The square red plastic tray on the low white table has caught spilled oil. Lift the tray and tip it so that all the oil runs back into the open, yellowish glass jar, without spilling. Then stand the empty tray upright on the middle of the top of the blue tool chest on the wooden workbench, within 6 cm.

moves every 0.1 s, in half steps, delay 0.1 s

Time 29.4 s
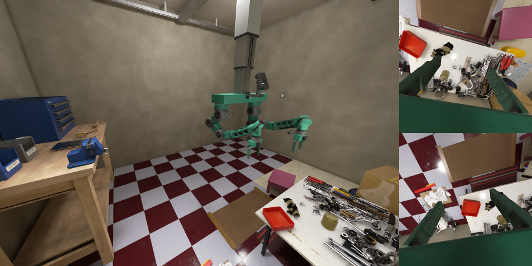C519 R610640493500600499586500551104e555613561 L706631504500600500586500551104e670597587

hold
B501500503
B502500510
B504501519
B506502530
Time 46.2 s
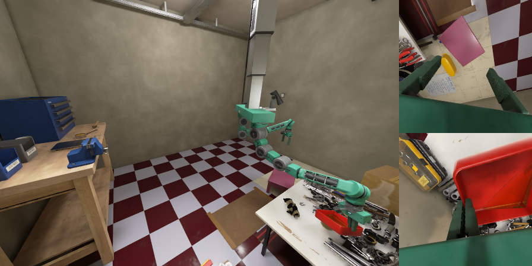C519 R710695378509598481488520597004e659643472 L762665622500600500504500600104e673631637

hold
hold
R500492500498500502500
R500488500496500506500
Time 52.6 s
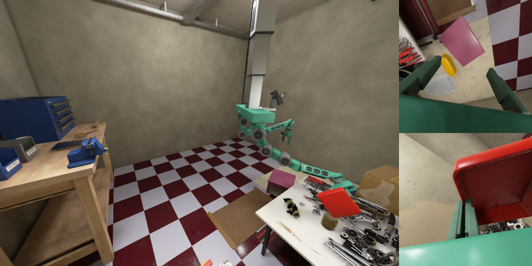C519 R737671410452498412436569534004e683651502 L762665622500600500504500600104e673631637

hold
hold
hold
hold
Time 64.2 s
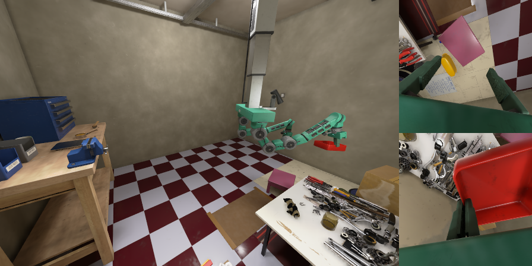C519 R782621497523597490505509599004e693617516 L762665622500600500504500600104e673631637

R541462575514500496500
R531470555510500498500
R521478538506500498500
R510490516
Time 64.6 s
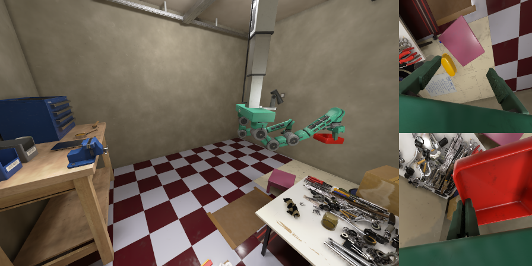C519 R791614513526597498506500600004e700610520 L762665622500600500504500600104e673631637

R502496506
R500498500502500500500
hold
hold
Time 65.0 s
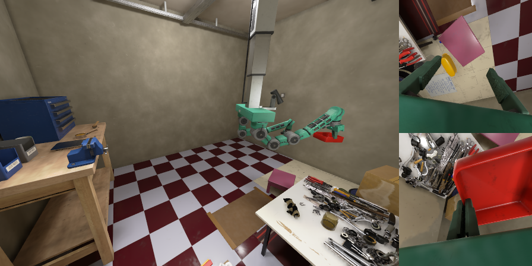C519 R792613515526596499506499600004e701609521 L762665622500600500504500600104e673631637

R500498500502500498500
R500494500e498496498 L500494500e500494500
R500486500 L500488500e502488500
R500476500e500476500 L502478500e500478500
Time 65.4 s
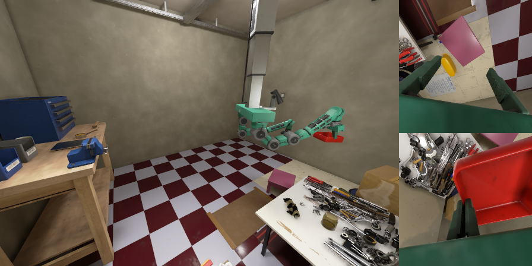C519 R792612515527596500507498600004e701609520 L762665622500600500504500600104e673631637

R500470500e500472500 L502472500e500472500
R500464500e500464500 L500464500e500464500
R500458500e500458500 L500460500e500460500
R500452500e502454500 L500454500e500454500
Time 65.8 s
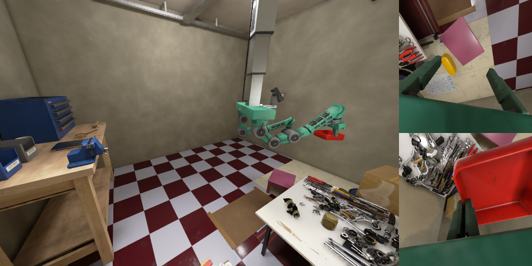C519 R792607515527596500507499600004e700604520 L762659622500600500504500600104e674625637

R500444500e502448500 L500446500e500448500
R502440500e502442500 L500440500e500444500
R502440500e500442500 L500442500e502446500
R500446500e500446500 L502448500e502448500
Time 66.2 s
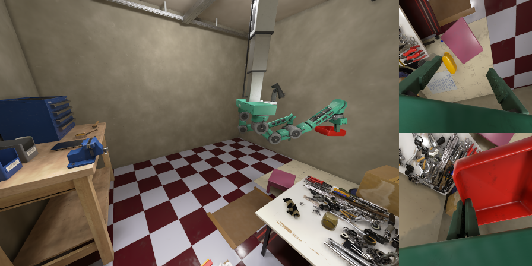C519 R792596515527596500507499600004e701593520 L762649622500600500504500600104e674615637

R500448500e500448500 L502450500e500450500
R500452500e500452500 L500452500e500452500
R500452500e500452500 L500452500e500454500
R500454500e500454500 L500454500e500454500
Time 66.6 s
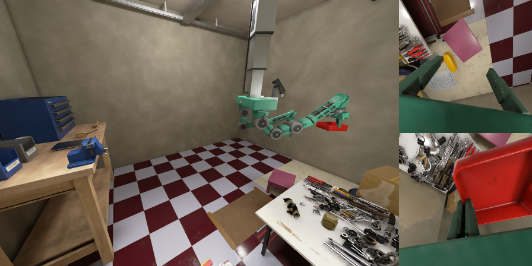C519 R792587515527596500507499600004e701583520 L762640622500600500504500600104e674605637

R500452502e500452500 L500454500e500452500
R500450502e500452500 L500450500e500450500
R500452500e500454500 L500454500e500454500
R500456500e500458500 L500458500e500458500
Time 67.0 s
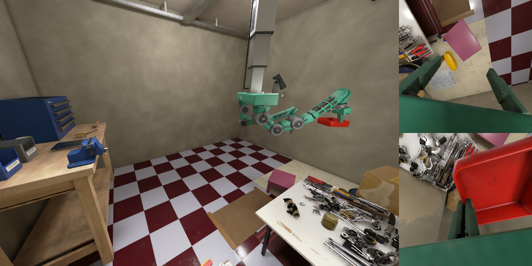C519 R792576515527596500507499600004e701573520 L762629622500600500504500600104e674595637

R500458500e500458500 L500460500e500458500
R500456500e500456500 L500458500e500456500
R500456500e500456500 L502456500e500456500
R500456500e500458500 L502456500e500458500
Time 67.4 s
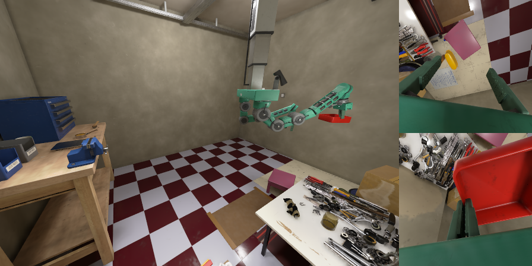C519 R792568515527596500507499600004e701564520 L762620622500600500504500600104e674587637

R500456500e502456500 L500456500e500458500
R500454500e502456500 L500456500e500458500
R500460500e500460500 L500462500e500460500
R500460500e500460500 L500462500e500460500
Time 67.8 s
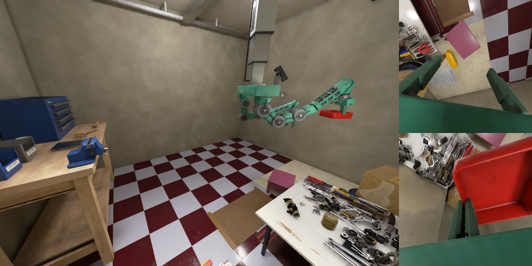C519 R792559515527596500507499600004e701556520 L762611622500600500504500600104e674578637

R500458500e500458500 L500460500e500460500
R500456500e502458500 L500456500e500458500
R500458500e502460500 L502458500e500460500
R500462500e500462500 L500462500e500462500
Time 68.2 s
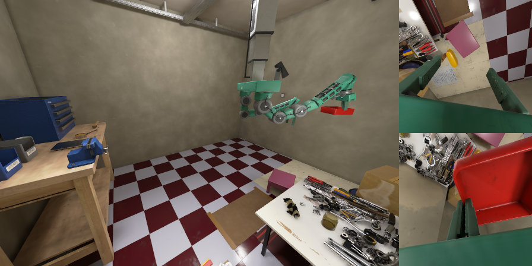C519 R792551515527596500507499600004e701548520 L762603622500600500504500600104e674570637

R500460502e500460500 L500464500e500462500
R500462502e500462500 L500464500e500462500
R500460500e502460500 L500460500e500462500
R500460500e502462500 L500462500e500462500
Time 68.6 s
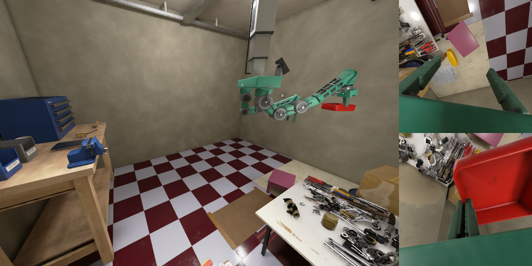C519 R792543515527596500507498600004e701540520 L762596622500600500504500600104e674562637

R500460500e502462500 L500462500e500462500
R500462500e500462500 L500464500e500464500
R500464500e500464500 L500464500e500464500
R500464500e500464500 L500466500e500466500
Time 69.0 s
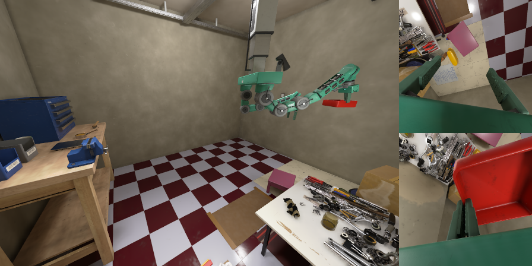C519 R792537515527596500507499600004e701533520 L762589622500600500504500600104e674555637

R500466500e500466500 L502468500e500466500
R500464500e500464500 L500466500e500466500
R500464500e502464500 L500464500e500464500
R500464500e502466500 L500466500e500466500
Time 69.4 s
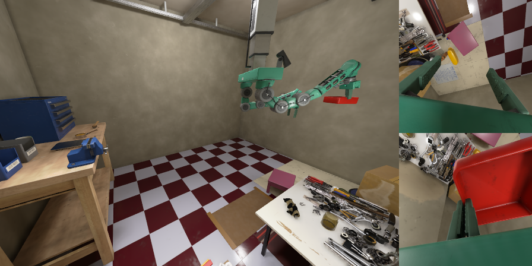C519 R792529515527596500507499600004e701526520 L762581622500600500504500600104e674548637

R500466500e502466500 L500466500e500466500
R500464500e500466500 L500466500e500468500
R500466500e500466500 L500466500e500468500
R500466500e500468500 L502468500e500468500
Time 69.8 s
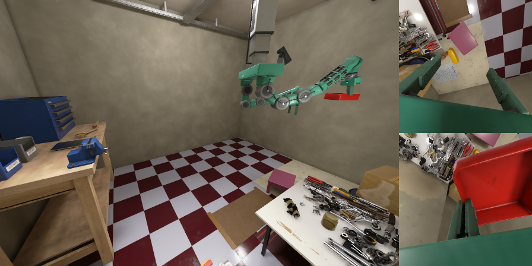C519 R792523515527596500507499600004e701519520 L762575622500600500504500600104e674541637

R500470500e500468500 L502470500e500468500
R502472502e500470502 L500474500e498470500
R500478502e500476502 L500480498e498476502
R500484502e500484502 L500486498e498482500
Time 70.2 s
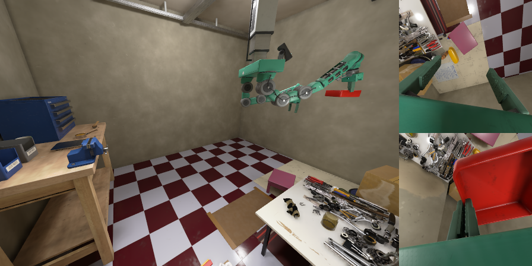C519 R792517515527596500507499600004e700513520 L762569622500600500504500600104e674535637

Re502496500 L500494500e500494500
Re500498500 Le498498502
hold
hold
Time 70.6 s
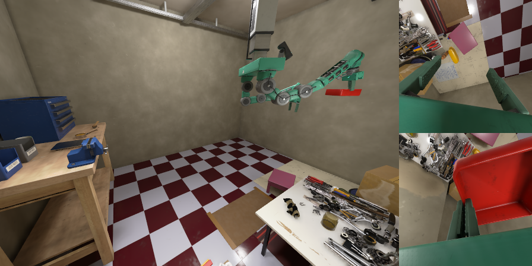C519 R792515515527596500507499600004e701511520 L762567622500600500504500600104e673533637

hold
hold
R500498500 B495499495
B487497487
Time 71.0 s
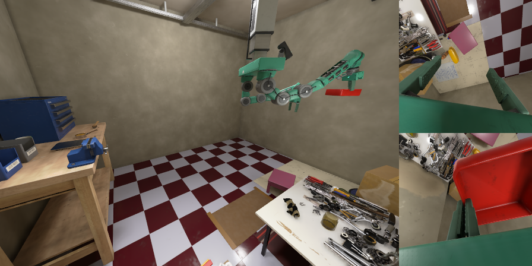C519 R792515515527596500507499600004e700511520 L762567622500600500504500600104e673533637

B476495478
B466493469
B457492460
B449491452
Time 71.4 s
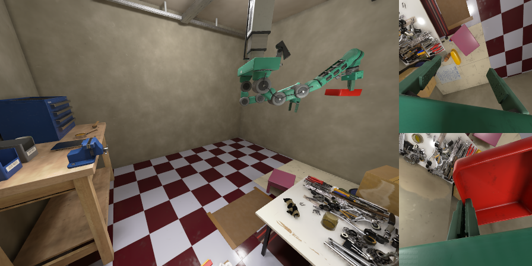C519 R780514505527596498512498599004e688511515 L756567614500600500509500600104e668533633

B442490447
B436489441
B433489437
B430489435
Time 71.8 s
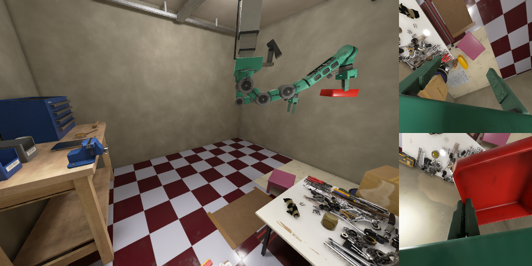C519 R743514481526596494527498596004e654511505 L735567592500600500524500597104e651533624

B428489434
B429489434
B430489434
B434490438
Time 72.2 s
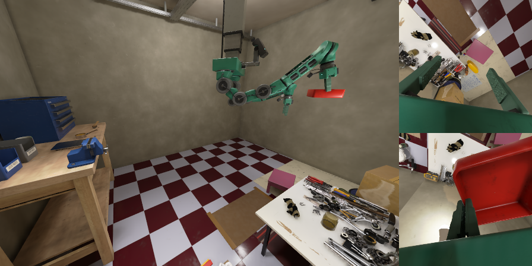C519 R698514461525596490542498591004e609511500 L709567572500600500539500592104e629533617

B438490442
B443491447
R502498500 B451491454
B459492462
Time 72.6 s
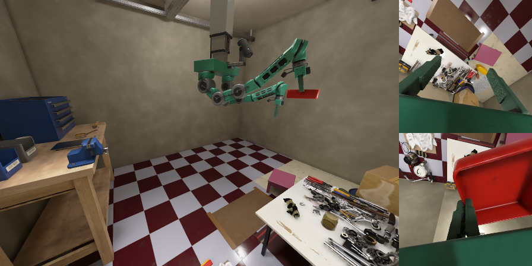C519 R643515448523596486559498581004e569511502 L675567555500600500556500583104e609533615

B469494471
B478496479
B488498488
B495497494
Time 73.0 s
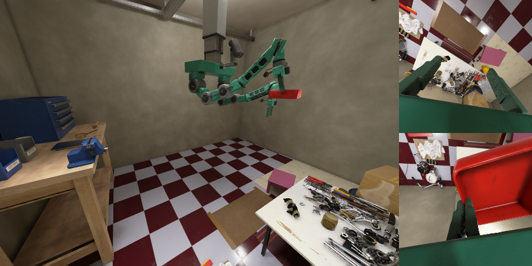C519 R617515446521596484566498575004e548511506 L658567549500600500564500577104e597533615

B494493493
B489486485
B481478474
B474471465
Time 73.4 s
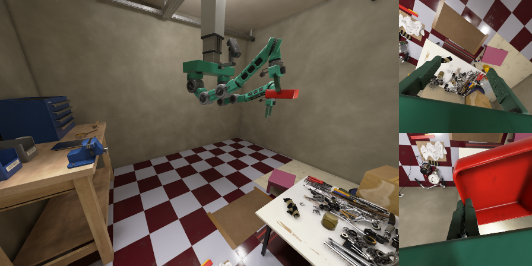C519 R610514444521596483568498573004e541511506 L654567546500600500566500575104e594533613

B468464458
B463459452
B458455446
B455452442
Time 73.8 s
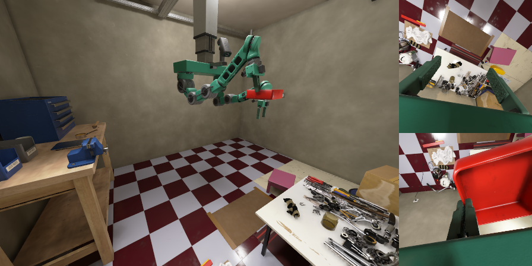C519 R573514433519596481576498565004e512511503 L629567530500600500574500567104e576533603

B452449438
B451447436
B451447435
B451448436
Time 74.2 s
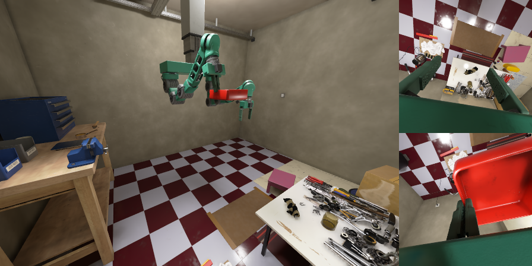C519 R514514426515596478586498551004e467511505 L586567511500600500585500553104e548533593

B451448437
B454451441
B459455446
B463459450
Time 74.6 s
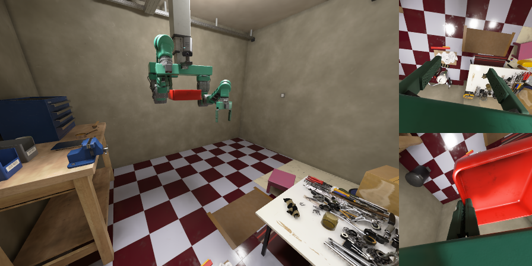C519 R454514429511596475594499535004e423511515 L540567500500600500593500538104e518533587

B468464457
B473470465
B479477473
B486485481
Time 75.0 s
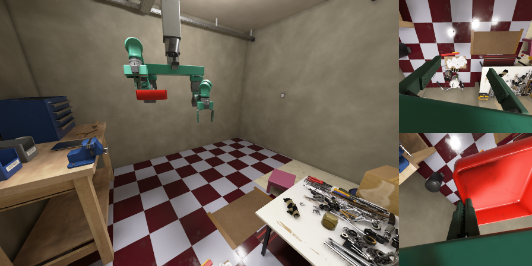C519 R413514438508596474597498523004e392511527 L507567497500600500597500525104e496533587

B493492490
B498495494
B500490492
B500481482
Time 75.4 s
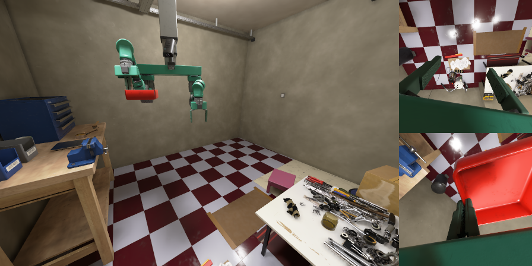C519 R401515441507596474598498519004e384511531 L498567497500600500598500522104e489533587

B498469472
B497460463
B496452456
B495445449
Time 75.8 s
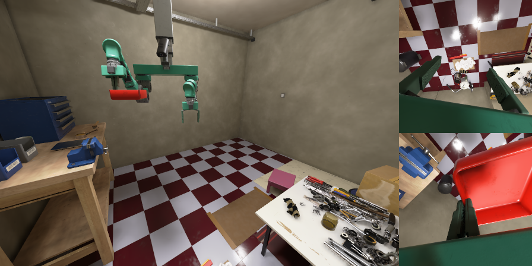C519 R383514441505596474599498513004e367511533 L483567492500600500599500516104e476533581

B494438443
B494433437
B493429434
B493429433
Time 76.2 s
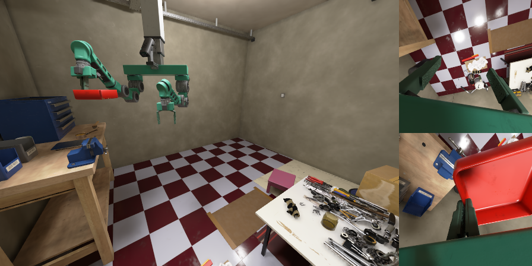C519 R327514449500596473600498496004e330511541 L433567482500600500600500499104e446533571

B492428433
B492429433
B493430435
B494435439
